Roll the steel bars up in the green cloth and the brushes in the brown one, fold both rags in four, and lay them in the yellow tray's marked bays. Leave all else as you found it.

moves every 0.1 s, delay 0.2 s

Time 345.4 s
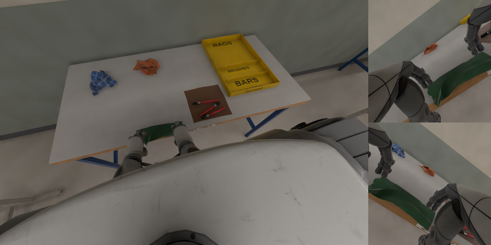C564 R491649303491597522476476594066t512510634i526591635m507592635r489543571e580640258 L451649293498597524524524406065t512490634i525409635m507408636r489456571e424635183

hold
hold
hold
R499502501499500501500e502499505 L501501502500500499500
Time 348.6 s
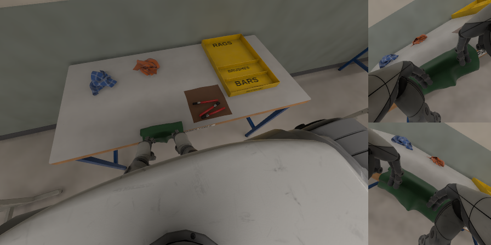C564 R490666296483598511476486596066t512510634i526591635m507592635r489543571e589638252 L459666289510598517524514404065t512490634i525409635m507408636r489456571e426632176

R502504491 L502504491
R502503492 L502503492e498496494
R501502494 L501502494
hold
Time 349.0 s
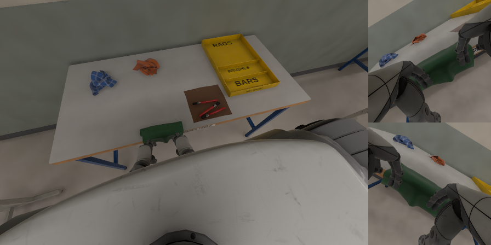C564 R490667293483598511476486596066t512510634i526591635m507592635r489543571e590637249 L460667285510598517524514404065t512490634i525409635m507408636r489456571e426630172

hold
hold
hold
hold
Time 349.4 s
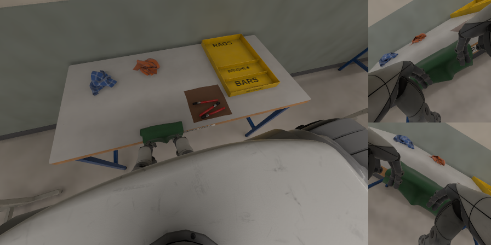C564 R491668292483598510476486596066t512510634i526591635m507592635r489543571e590637249 L460668284510598517524514404065t512490634i525409635m507408636r489456571e426630171

hold
hold
hold
hold
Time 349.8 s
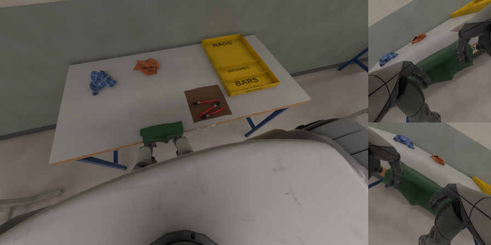C564 R491668292483598510476486596066t512510634i526591635m507592635r489543571e590637249 L460668284510598517524514404065t512490634i525409635m507408636r489456571e426630172

hold
R501499500
R500496500 L500497500
R499492500499500500500 L499492499499500499500
R498487499e495502503 L498487499
R498483499499500500500 L497483500499500500500
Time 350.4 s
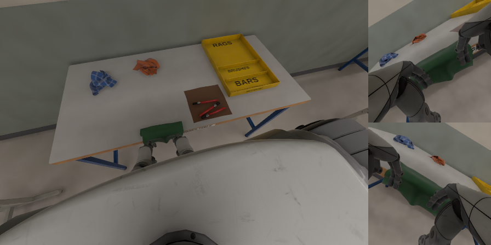C564 R490666292483598510476486596066t512510634i526591635m507592635r489543571e590637248 L460666284510598517524514404065t512490634i525409635m507408636r489456571e426630172

R497480500498500499500 L497480501498500500500
R497479502498500499500 L496479502
R496481506498500499500 L495480506498500500500
R495483512497500499500 L495483511497500499500
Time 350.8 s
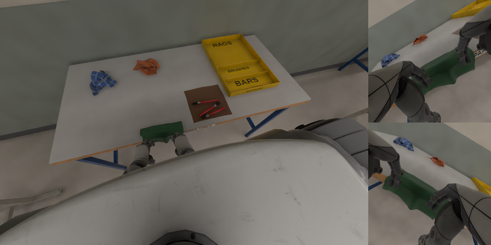C564 R489658292484598508476489596066t512510634i526591635m507592635r489543571e586639249 L458658284511598515524512404065t512490634i525409635m507408636r489456571e425631174

R495486518496500499500e482506517 L495487517496500499500
R494489523496500499500e482506522 L494490523496500499500
R494491526496500499500e481505523 L493491526495500499500
R493492526496500499500e481505522 L493491527495500500500
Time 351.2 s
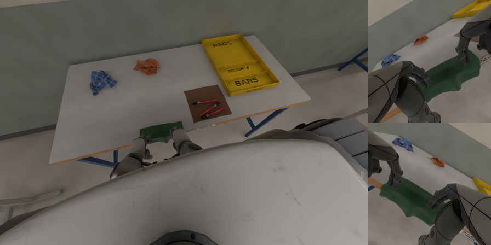C564 R487653299485599502476494597066t512510634i526591635m507592635r489543571e579641255 L456653291512599510524507403065t512490634i525409635m507408636r489456571e425636186

R493493526497500499500e482503522 L494492526496500500500
R494494525498500499500e484502521 L494494525497500500500
R495498523498500499500e488501520 L495498523498500499500
R495501522e491500518 L495500522
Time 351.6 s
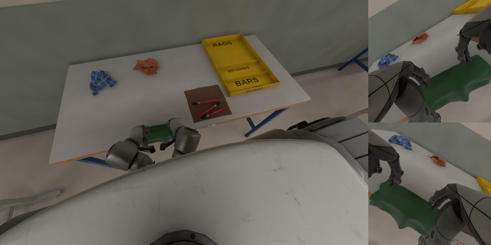C564 R484650309486599497475499597066t512510634i526591635m507592635r489543571e571642264 L453650301513599504524501403065t512490634i525409635m507408636r489456571e424641203

R495502521499500500500e493499516 L495502521499499500500
R495503519499500500500e495499514 L495504520
R496505517 L496505517499500500500
R497506513 L497506513
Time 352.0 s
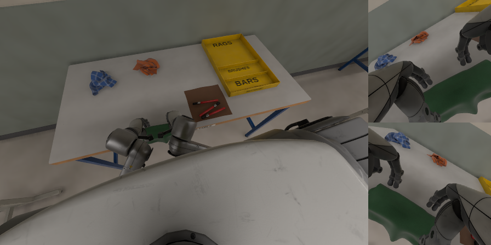C564 R482651318487599495475502597066t512510634i526591635m507592635r489543571e568642271 L451651311514599502525498403065t512490634i525409635m507408636r489456571e423642213

R499507508500500500500 L498507507
R500508503 L499508503
R501509500 L500509500
R500509499 L500509499
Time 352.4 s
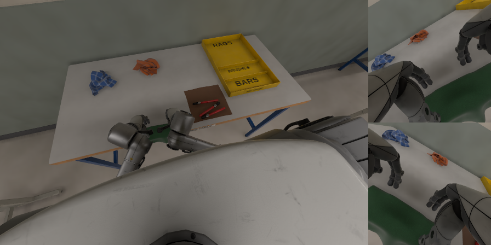C564 R481655322488599494475503597066t512510634i526591635m507592635r489543571e568642272 L450655315514599501524497403065t512490634i525409635m507408636r489456571e422642215

R500509499 L500510499
R500510500 L500510499
R500509500 L501509499
R501508499 L501508499
